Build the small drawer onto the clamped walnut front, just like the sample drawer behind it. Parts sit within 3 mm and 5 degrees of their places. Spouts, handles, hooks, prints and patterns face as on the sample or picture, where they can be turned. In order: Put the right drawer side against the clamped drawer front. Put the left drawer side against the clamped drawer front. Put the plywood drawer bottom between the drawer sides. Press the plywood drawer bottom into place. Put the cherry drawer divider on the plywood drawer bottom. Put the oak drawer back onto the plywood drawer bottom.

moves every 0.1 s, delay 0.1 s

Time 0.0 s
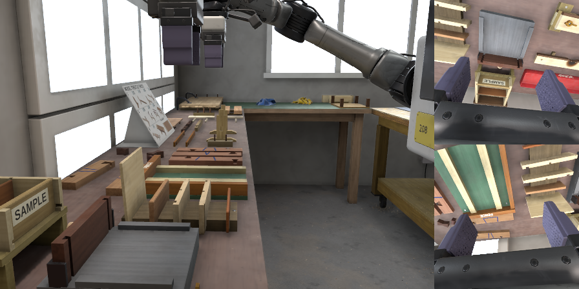C511 R497499485500600500495500400094e557465539 L486498393500600500495500400094e548466342

hold
B500502494
B500508479
B500516462
B500520451
B499520450
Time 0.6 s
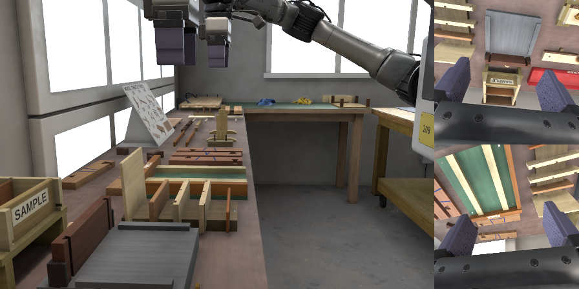C511 R502499493500600500485500401094e566465541 L482498402500600500485500401094e539466346

B498516460
B499509479
hold
hold
hold
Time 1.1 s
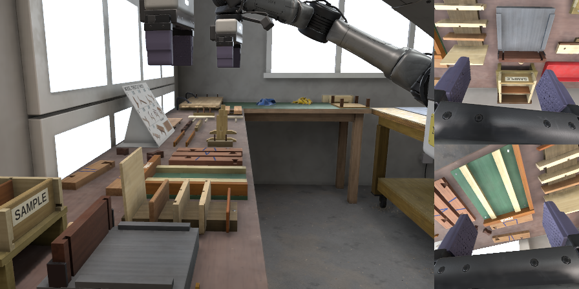C511 R506499498500600500478500403094e575465541 L480498409500600500478500402094e532466349

hold
hold
hold
L500504504500497500460
L500510508500493500460
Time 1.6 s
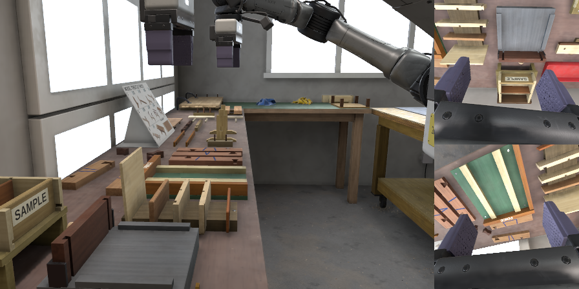C511 R506499498500600500478500403094e574465541 L480498410500600500478500402094e532466348

L500516513500488500460
L500520517500484500500
L500523519500483500500
L500523520500483500460
L500524520500482500460
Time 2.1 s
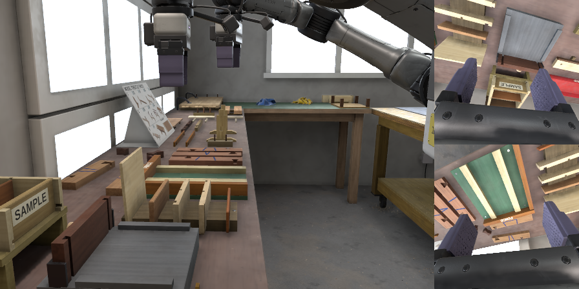C511 R506499498500600500478500403094e574465541 L480509419500600500507500400068e529469354

L499523520500482500464
L500523520500482500500e495504516
L500524520500482500500e496503516
L500524520500482500500
L499523520501482500500
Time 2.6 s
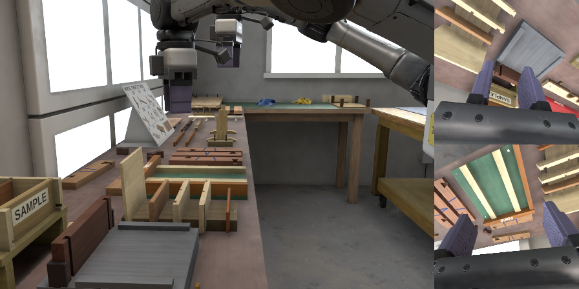C511 R506499498500600500478500403094e574465541 L480521429500600499537499407033e527471361

L500523520501482500500
L500523520500482500500
L500524520500482501500
L499524520500482501500
L500523520500482500500
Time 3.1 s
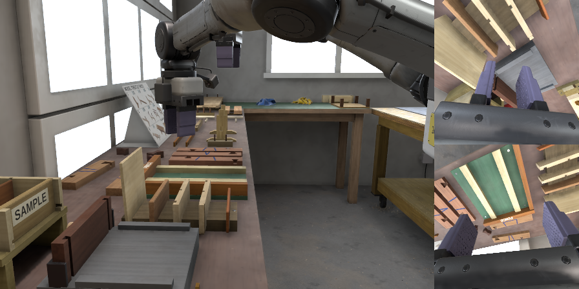C511 R506499498500600500478500403094e574465541 L479534440500600500566500425032e524475371

L500524520500481500500
L500523519500482500500
L500523519500482500500
L500523520500482500500e499510523
L500524520500482500500e500510524
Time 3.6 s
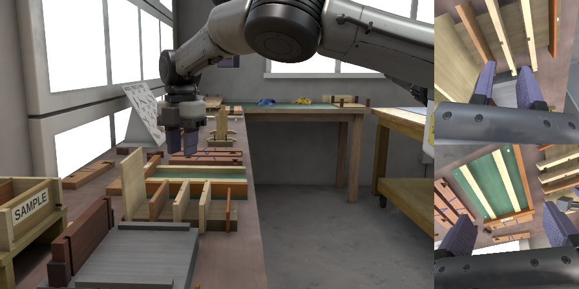C511 R506499498500600500478500403094e574465541 L479546450500600500588499452032e522481382

L500524521500482500500
L499524520500482500500
L499526520500482501500
L500529519500483501500
L500536514501487500500
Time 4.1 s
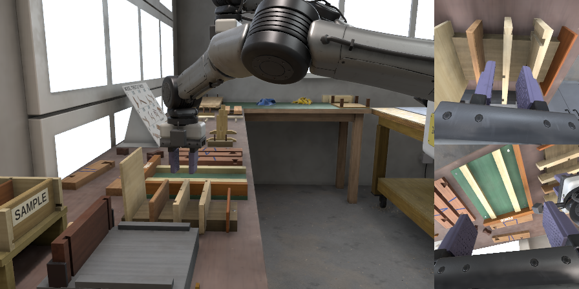C511 R506499498500600500478500403094e574465541 L479561462500600499599500487032e522491397

L500541509501492500500
L500535503500496500500
L500523501
L500511500
L500503500
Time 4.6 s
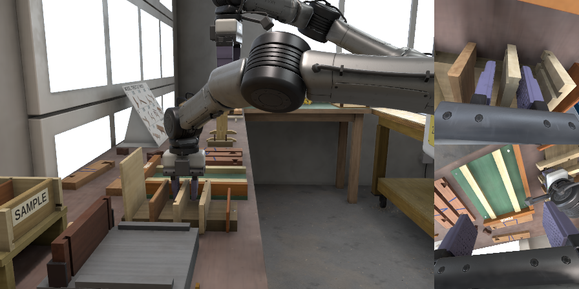C511 R506499498500600500478500403094e574465541 L479577464501600500600499495032e522501401

hold
hold
L500500499500500501485
L500501499500501501468
hold
hold
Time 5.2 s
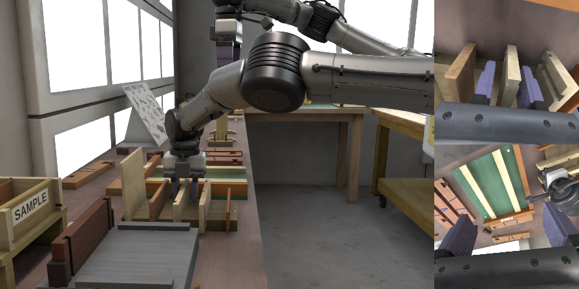C511 R506499498500600500478500403094e574465541 L479577464500600500600500494032e522501401

hold
hold
hold
L500499500500500500500
hold
hold
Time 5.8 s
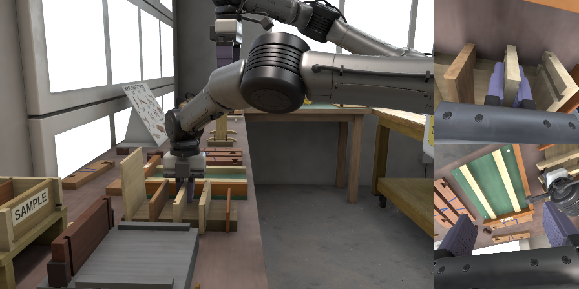C511 R506499498500600500478500403094e574465541 L479577464500600500600500495011e522501401

L499496499
L497493498501500500500
L496490497502500500500
L495487497
L494484496503500500500
L493482495504500500500
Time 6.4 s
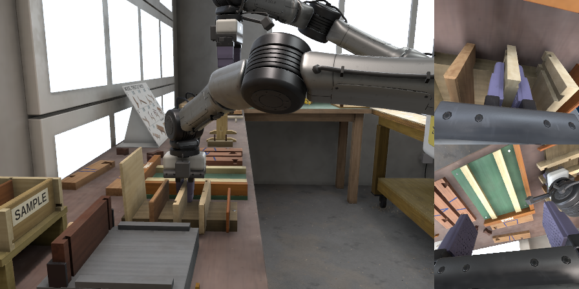C511 R507499498500600500478500403094e575465541 L479577464500600500600500495011e522501400

L492481495
hold
hold
hold
hold
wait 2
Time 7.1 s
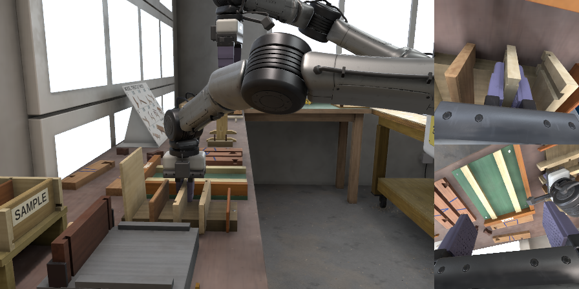C511 R507499498500600500478500403094e574465541 L479577464501600503600499495011e521501399

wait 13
L492481494
L491480494501500501500
hold
L491479494
L491478494502500501500
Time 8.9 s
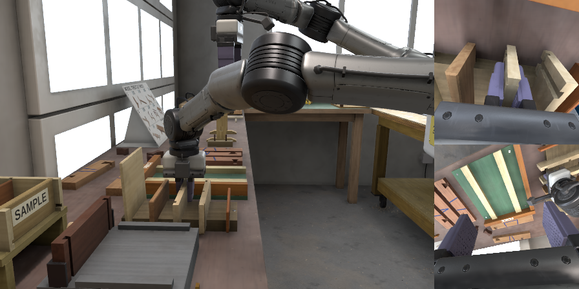C511 R507499498500600500478500403094e574465541 L479576464501600503600499495011e521501399

hold
hold
hold
hold
hold
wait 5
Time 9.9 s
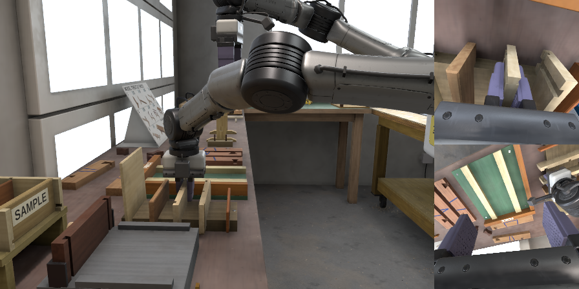C511 R507499498500600500478500403094e574465541 L479576464501600505600499495011e521501398

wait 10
L490479493
hold
L490479493501500501500
hold
L490479492
hold
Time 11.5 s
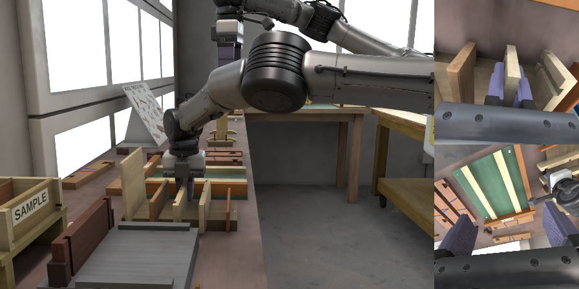C511 R507499499500600500478500403094e574465541 L479576464501600506600499495011e521501397

hold
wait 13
L490480492500500501500
hold
hold
hold
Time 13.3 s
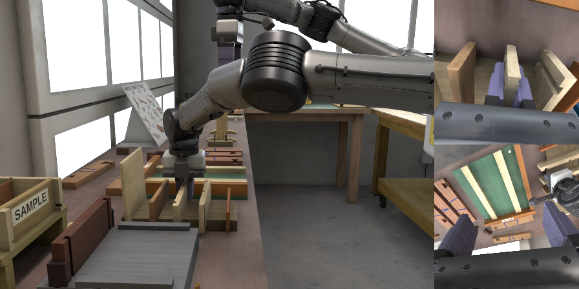C511 R507499499500600500478500403094e574465541 L479576464501600507600499495011e521500397

L490479492500500501500
hold
L491479492
hold
hold
L491479492501500501500
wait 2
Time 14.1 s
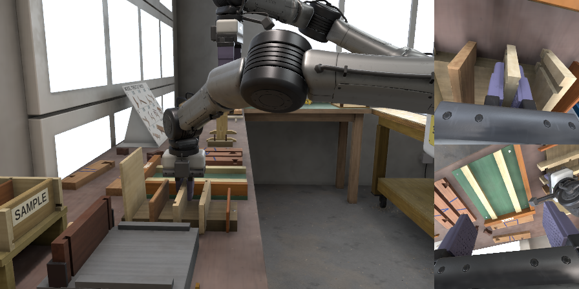C511 R507499499500600500478500403094e574465541 L479575464501600507600499495011e521500396

L491479492
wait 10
L491479492
hold
L491479492500500501500
hold
hold
hold
hold
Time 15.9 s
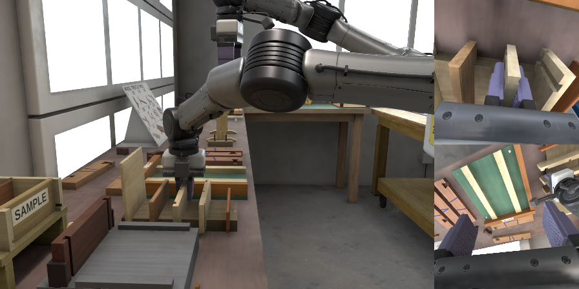C511 R507499499500600500478500403094e574465541 L479575464501600508600499495011e520500395

hold
L491480492500500501500
hold
L491480492500500501500
hold
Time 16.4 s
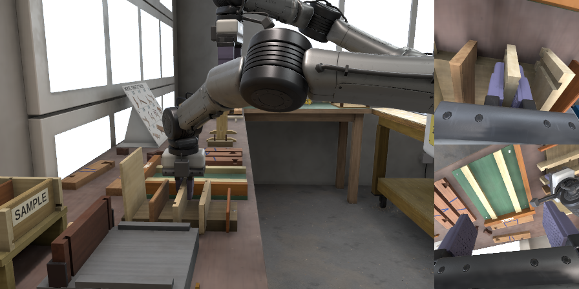C511 R507499498500600500478500403094e574465541 L479574464501599510600499495011e520500394

L491482492
hold
hold
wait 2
L491484493499500501500
hold
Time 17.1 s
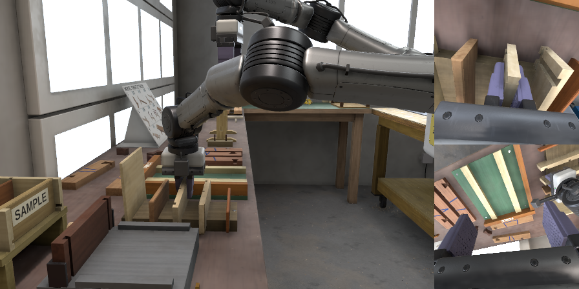C511 R507499498500600500478500403094e574465541 L479574463501599511600499495011e520499394

hold
hold
L491485493
hold
L491485493
hold
L491485493
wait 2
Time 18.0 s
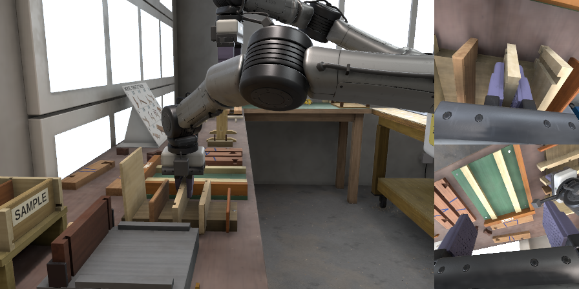C511 R507499498500600500478500403094e574465541 L479573463502599512600499495011e520499393

hold
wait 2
L491485493500500501500
L491484492501500501500
L491484491501500501500
L491484491501500501500
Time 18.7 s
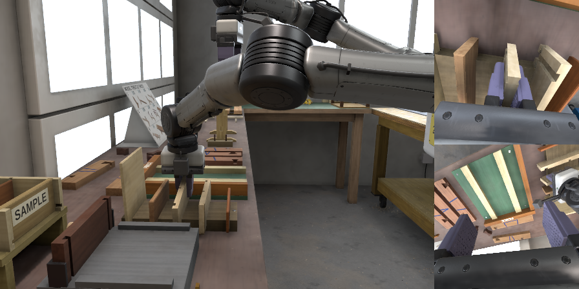C511 R507499498500600500478500403094e574465541 L479573463502599514600499495011e520499392

L492484490501500501500
L492484490501500501500
L492486490500500501500
hold
hold
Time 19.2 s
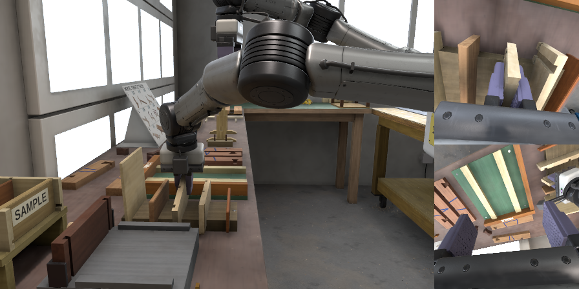C511 R507499498500600500478500403094e574465541 L479570462502598519600499495011e519498387

L492490492498500501500
L492490492
L492490492498500502500
hold
hold
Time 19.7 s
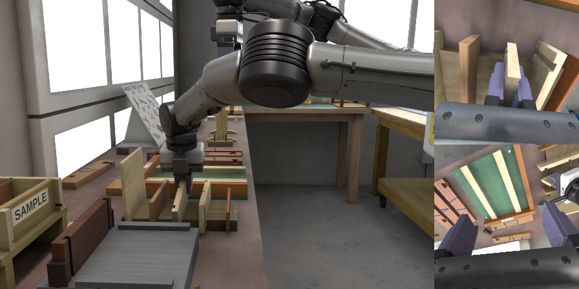C511 R507499498500600500478500403094e574465541 L479570462502598521600499495011e519498387

hold
L493488492501500501500e501490494
L493485491505500501500
L494483490508500501500
L495481490510500500500
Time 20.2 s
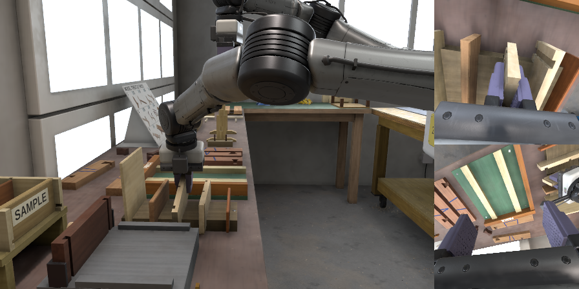C511 R507499499500600500478500403094e574466541 L479569461502597524600499495011e519497385

L495481489512500500500
L496483490511500500500
L497486491509500501500
L497488491508500501500
L497488491508500500500
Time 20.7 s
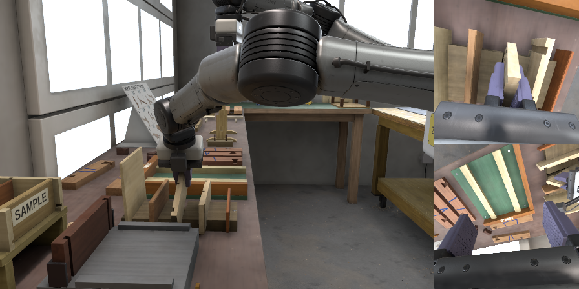C511 R506499498500600500478500403094e574466541 L479564458503591541600500494011e518496374

L497488490509500500500
L497488490509499500500
L497488490509499500500
L497490491507500500500
L497491491507500500500
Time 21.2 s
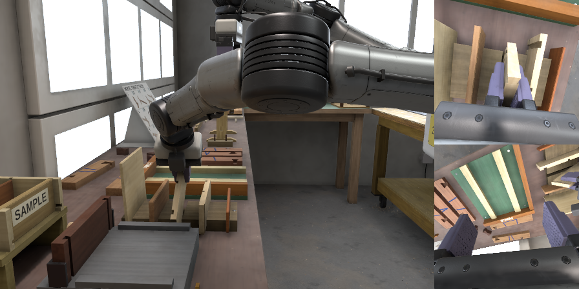C511 R506499498500600500478500403094e574466541 L479559455504584555600499494011e519499362

L497491491507500500500
L498491491508500500500
L498492491508500501500
L498492491508500500500
L498492491508500500500
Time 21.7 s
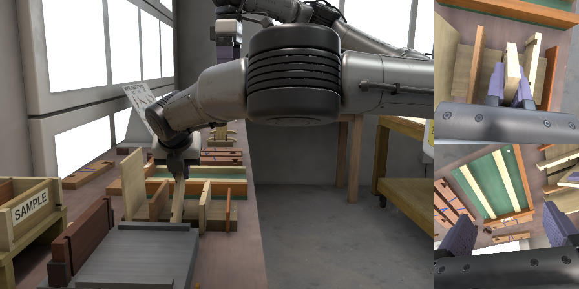C511 R506499498500600500478500403094e574466541 L479556452504576565600499494011e520503355

L498492490509500500500
L498492488509500500500
L499495488507500500500
L499497489505500500500
L499497488505500499500
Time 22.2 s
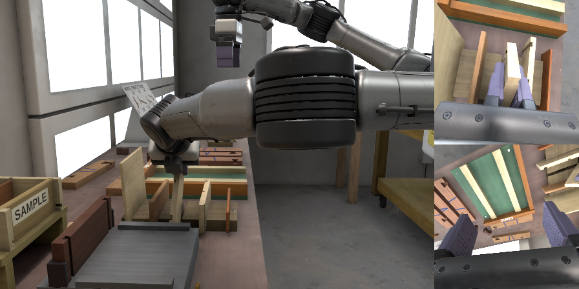C511 R506499498500600500478500403094e574466541 L478553449504565576600501494011e521507348

L499497487505500499500
L499497487504500500500
L500499487503500500500
L499498487503500499500
L499500489501500499500
